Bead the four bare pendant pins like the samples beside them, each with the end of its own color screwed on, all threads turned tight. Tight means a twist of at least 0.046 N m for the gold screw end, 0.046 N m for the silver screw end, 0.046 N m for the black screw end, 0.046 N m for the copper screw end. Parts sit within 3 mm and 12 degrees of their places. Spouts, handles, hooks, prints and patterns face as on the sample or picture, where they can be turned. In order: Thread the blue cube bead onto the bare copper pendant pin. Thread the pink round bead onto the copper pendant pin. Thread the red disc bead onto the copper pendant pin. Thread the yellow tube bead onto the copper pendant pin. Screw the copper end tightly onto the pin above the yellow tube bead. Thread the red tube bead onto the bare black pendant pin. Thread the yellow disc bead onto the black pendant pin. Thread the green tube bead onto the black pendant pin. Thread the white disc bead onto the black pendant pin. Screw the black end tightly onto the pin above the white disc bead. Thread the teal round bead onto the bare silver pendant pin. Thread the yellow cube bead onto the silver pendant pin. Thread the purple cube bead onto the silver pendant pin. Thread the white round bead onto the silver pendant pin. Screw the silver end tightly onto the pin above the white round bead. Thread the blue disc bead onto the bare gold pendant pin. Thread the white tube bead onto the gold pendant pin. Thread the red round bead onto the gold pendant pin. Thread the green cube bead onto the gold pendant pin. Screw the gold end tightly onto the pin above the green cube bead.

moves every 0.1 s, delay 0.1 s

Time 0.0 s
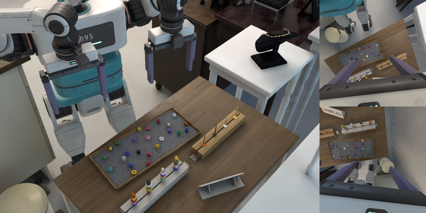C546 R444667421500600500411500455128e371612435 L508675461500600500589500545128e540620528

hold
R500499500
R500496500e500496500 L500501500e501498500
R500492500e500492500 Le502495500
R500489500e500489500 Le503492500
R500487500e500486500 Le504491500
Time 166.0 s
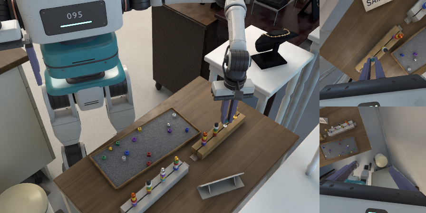C546 R405644412500600500405500470128e340594445 L558724454500600500401500488014e558638527

L500512500
L500509500
L500505500
L500502500
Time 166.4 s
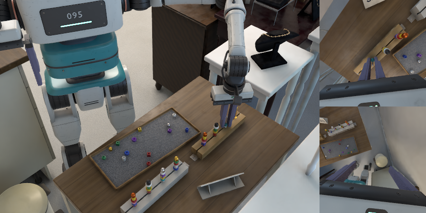C546 R405644412500600500405500470128e340594445 L558728454500600500401500488014e558639526

hold
hold
L500500500
hold
hold
hold
L500500500500500500510
L500500500500500500507
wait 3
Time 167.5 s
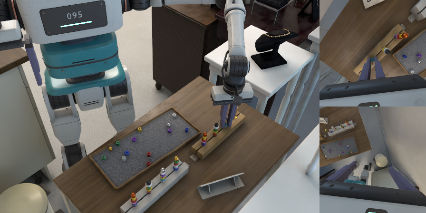C546 R405644412500600500405500470128e340594445 L558728454500600500401500488021e558639526

hold
L500498500
L500492500
L500482500500499500500
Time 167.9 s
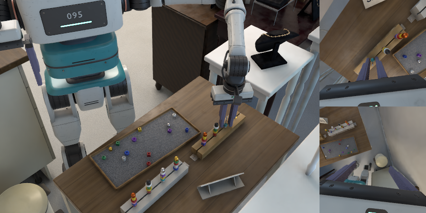C546 R405644412500600500405500470128e340594445 L559726454500600500401500488021e558639527

L500470500500497500500
L496463500500495500504
L485467500500493500500
L472477500500492500500
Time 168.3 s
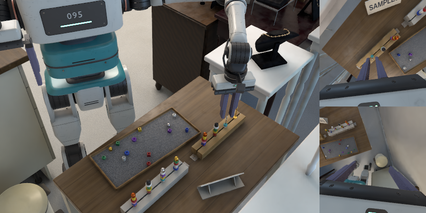C546 R405644412500600500405500470128e340594445 L556712454500600499402500481021e558636529

L459490499501492500500
L450500499501492501500e498493488
L447507500500492501500
L447511500500492500500
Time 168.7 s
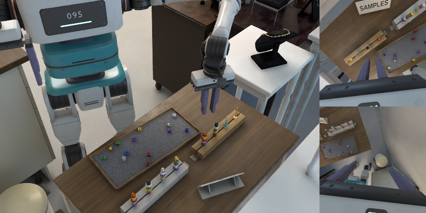C546 R405644412500600500405500470128e340593445 L535711454500600500405500469024e558634525

L447515500500491501500
L448516498500491501500
L448517499500492501500e491497468
L449518500500492501500e487497464
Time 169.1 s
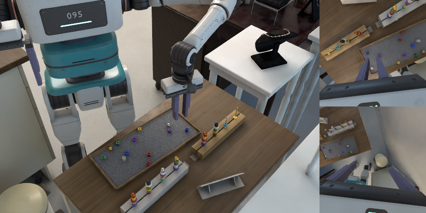C546 R405644412500600500405500470128e340594445 L511718453500600500410500457025e555633512

L450519500500491500500
L451520500500491501500
L455519499499491501500
L462517499499492501500
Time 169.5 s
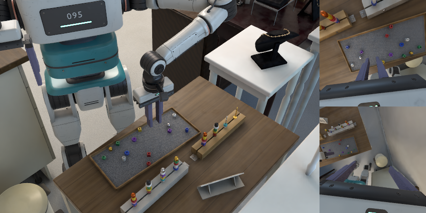C546 R405644412500600500405500470128e340594445 L490726453501600500417500445025e547635495

L474513500500494501500
L486508500500496501500
L495503500
L499500500500499500500
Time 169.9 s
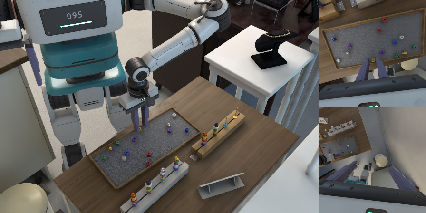C546 R405644412500600500405500470128e340594445 L482730453500600500420500440025e543637488

hold
hold
L501502500500498500500
L501505500500497500500
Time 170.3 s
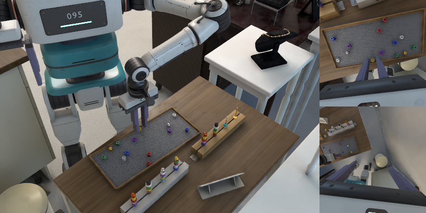C546 R405644412500600500405500470128e340594445 L482731453500600500421500438025e543637488

L501509500500498500500
L500511500e498502497
L500509500
L500506499
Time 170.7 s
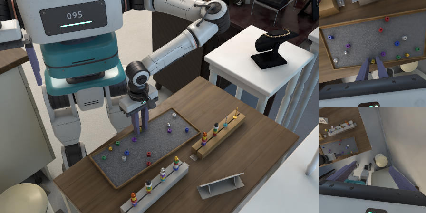C546 R405644412500600500405500470128e340594445 L482735453500600500422500437025e543639487

L500503500
hold
L500500500500500500484
L500500500
hold
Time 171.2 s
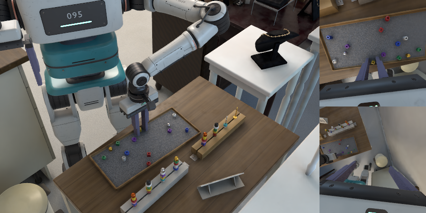C546 R405644412500600500405500470128e340594445 L482736453500600500422500437025e542639487

hold
hold
hold
L500500500500500500497
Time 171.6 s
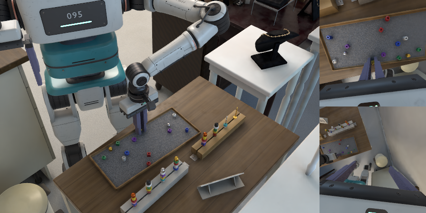C546 R405644412500600500405500470128e340594445 L482736453500600500422500437012e542639487

L500500500500500500497
L500500500500500500497
L500500500500500500497
L500500500500500500497
L500500500500500500497
L500500500500500500497
L500500500500500500497
L500500500500500500497
L500500500500500500497
L500500500500500500497
L500498500500500500497
L500495500500500500497
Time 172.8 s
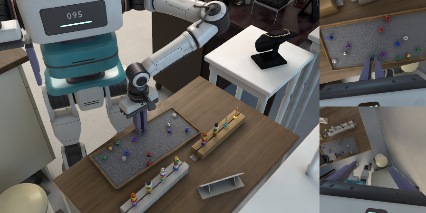C546 R405644412500600500405500470128e340594445 L482735453500600500422500437012e543639487

L500490500500500500497
L502485500500500500497
L508482500500502500497
L516481500500506500497
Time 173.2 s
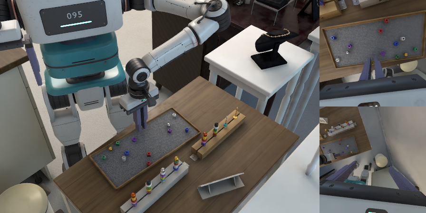C546 R405644412500600500405500470128e340594445 L484729453500600500422500438012e544636490

L524480500500511500497
L530482500500515500497
L533485500500517500497
L534487499500517500497
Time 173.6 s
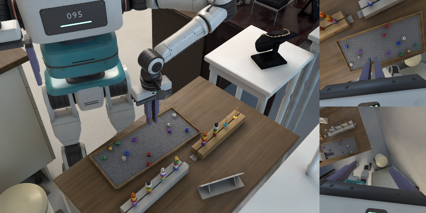C546 R405644412500600500405500470128e340594445 L496721453500600499410499456012e551633501

L535488500501517500505
L536489499500518499500e508497523
L536490500500518499500e507496523
L536491500500518500500
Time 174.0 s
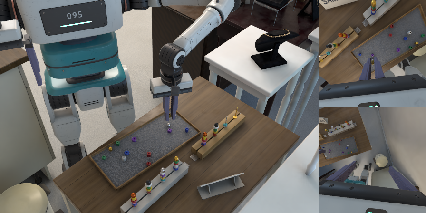C546 R405644412500600500405500470128e340594445 L512716453500600500402500481012e555632513

L536491499500518500500
L537492499500518499500
L537493500500518499500
L536494500500518499500
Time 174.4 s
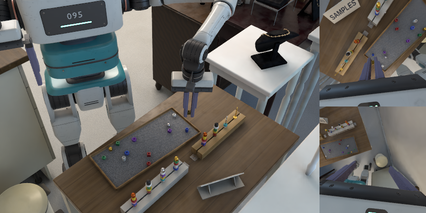C546 R405644412500600500405500470128e340594445 L529712453499600500400499509012e557634522

L536495500500517499500
L537496499500517500500
L537498499500518500500
L536500500500518499500
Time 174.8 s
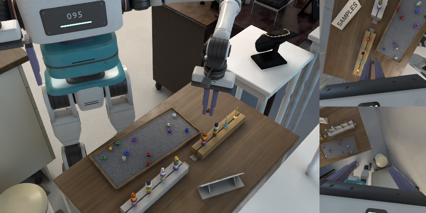C546 R405644412500600500405500470128e340594445 L545711453499600500406499535012e558636527

L531502500500518499500
L525505500500518499500e500499501
L518506500500516499500
L509506499500513500500
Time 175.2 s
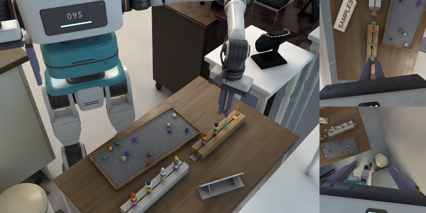C546 R405644412500600500405500470128e340594445 L557712453500600500419500558012e558636527

L503505500500508500500
hold
L500500500
hold
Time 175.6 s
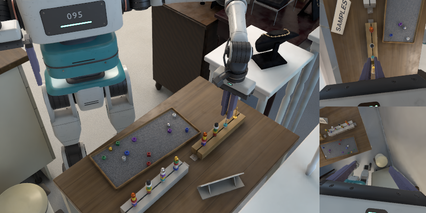C546 R405644412500600500405500470128e340594445 L557714453500600500423500564012e558636527

hold
L500502500
L500503500
L500505500
L500507499
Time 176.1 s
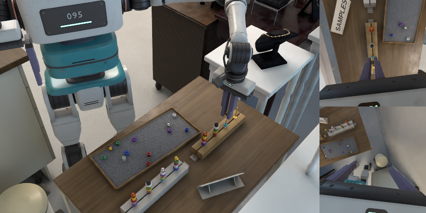C546 R405644412500600500405500470128e340594445 L557715453500600500423500564012e558637527

L500509500
L500511501
L500513500
L500513500
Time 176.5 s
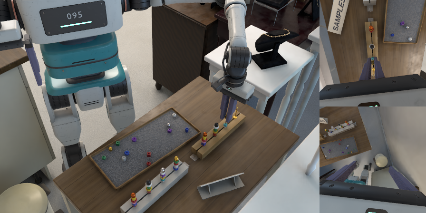C546 R405644412500600500405500470128e340594445 L557720453500600500423500564012e558638527

L500512500
L500511500
L500509500
L500506500
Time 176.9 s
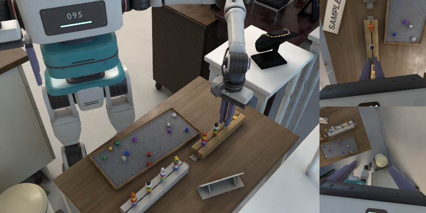C546 R405644412500600500405500470128e340594445 L557725453500600500423500564012e558639526

hold
hold
hold
L500500500500501500510
L500500500500501500507
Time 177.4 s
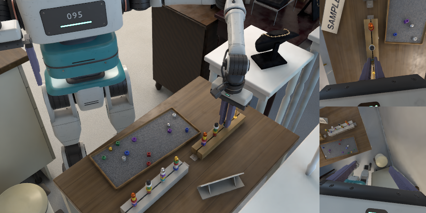C546 R405644412500600500405500470128e340594445 L557725453500600500424500564012e558639526

L500500500500500500500
hold
hold
hold
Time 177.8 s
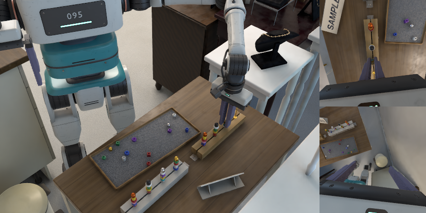C546 R405644412500600500405500470128e340594445 L557725453500600500424500564019e558639526

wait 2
L500497500
L500491500
L499480500
L497468500
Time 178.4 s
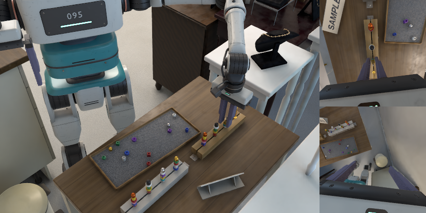C546 R405644412500600500405500470128e340594445 L557722453500600500424500564019e558638527

L489466500500499500500
L477472500500498500500e499489500
L465484500500497500503
L456500500501496500500
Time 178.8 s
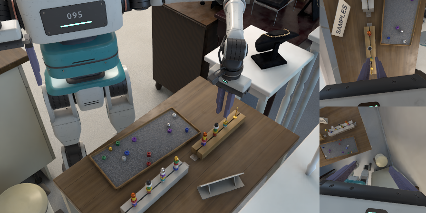C546 R405644412500600500405500470128e340593445 L550709453500600499422501563019e558635527

L452513500501496500500
L452520499500496501500
L455524500500496501500
L456527500500496501500e495501477
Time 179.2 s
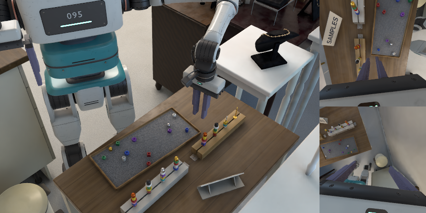C546 R405644412500600500405500470128e340594445 L529715452500600500418500558022e557635520

L459528500500495501500
L464526500500495500500
L472522500499496500500
L483516500499497501500
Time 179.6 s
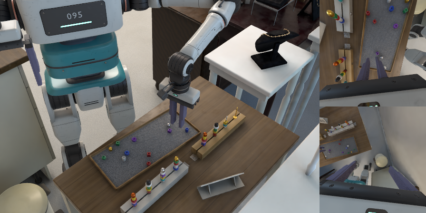C546 R405644412500600500405500470128e340594445 L512727452501600500415500552022e554637509

L491509500500498501500
hold
hold
hold
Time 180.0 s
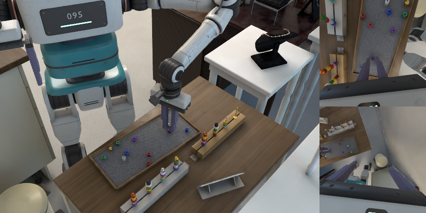C546 R405644412500600500405500470128e340594445 L508730452500600500413500550022e554638507

hold
L501502501500499500500
L501505501500498500500
L500509501
L500511500
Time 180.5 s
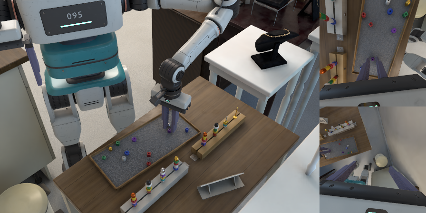C546 R405644412500600500405500470128e340594445 L508732453500600500412500548022e554639507

L500509500
L500506500
L500503500
hold
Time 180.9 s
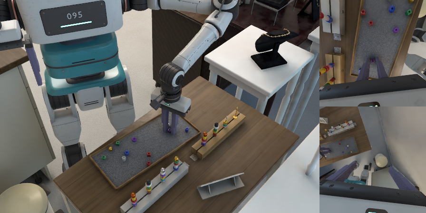C546 R405644412500600500405500470128e340594445 L508736453500600500412500548022e553640506

hold
L500500500500500500486
hold
hold
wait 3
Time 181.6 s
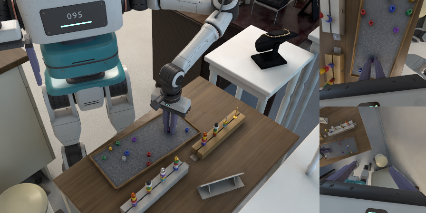C546 R405644412500600500405500470128e340594445 L508736453500600500412500548012e553640506

hold
hold
L500494500
L502486500
L509478501
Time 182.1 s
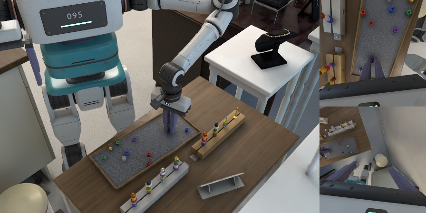C546 R405644412500600500405500470128e340594445 L509733453500600500412500548012e554639507

L518472501
L531472500500502500500e506488523
L542477500500504500500
L547481501501506500500
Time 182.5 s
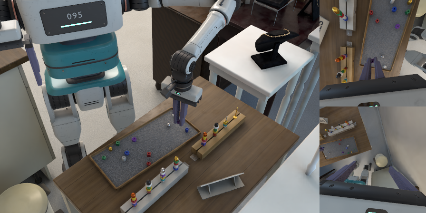C546 R405644412500600500405500470128e340594445 L522721453499600499414500551012e557635518

L550485501501508499500
L551488501500509499500
L550490501500509499500
L547492501500509499500
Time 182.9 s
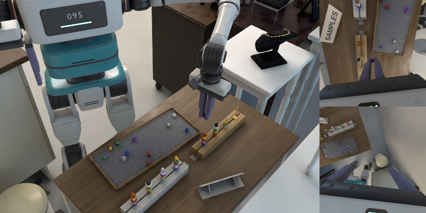C546 R405644412500600500405500470128e340594445 L544715454499600500421499562012e558637527

L541494501500509499500
L529498501500507499500
L518500500500505499500e500498501
L508501500500503500500e500498501
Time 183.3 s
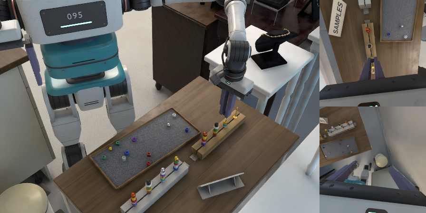C546 R405644412500600500405500470128e340594445 L558714454500600500428500570012e558637529

L502500500500501500500e500499501
Le500500500
hold
hold
L499502499
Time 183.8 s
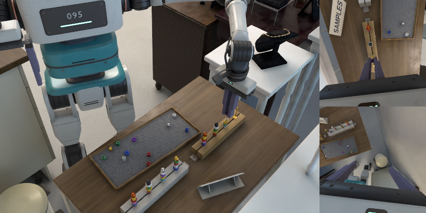C546 R405644412500600500405500470128e340594445 L558714454500600500429500570012e558637529

L499504499
L500505500
L500506500
L500509500
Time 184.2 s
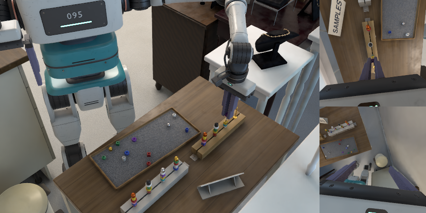C546 R405644412500600500405500470128e340594445 L558716454500600500429500570012e558637528

L500511500
L500512500
L500511500
L500508500
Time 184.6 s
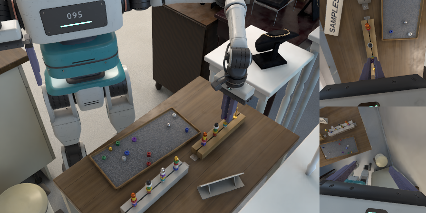C546 R405644412500600500405500470128e340594445 L558721454500600500429500570012e558639527

L500505500
L500503500
hold
hold
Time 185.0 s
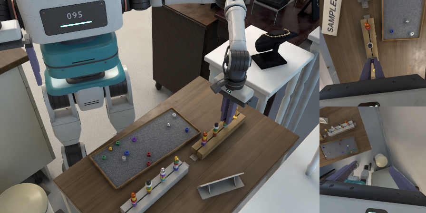C546 R405644412500600500405500470128e340594445 L558722454500600500429500570012e558639527

L500500500500500500510
L500500500500500500507
hold
hold
L500499500
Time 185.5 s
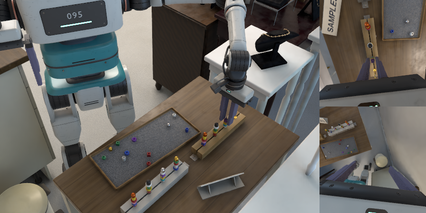C546 R405644412500600500405500470128e340594445 L558722454500600500429500570022e558639527

L500495500
L500490500
L499482500
L497476501
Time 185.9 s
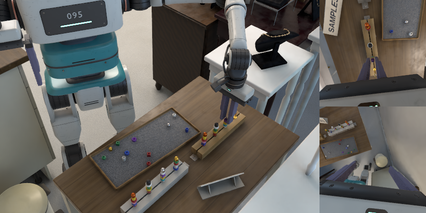C546 R405644412500600500405500470128e340594445 L558719454500600500429500570019e558638528

L487481505
L475491510500501500506
L466501515500502500500e500498509
L460509517
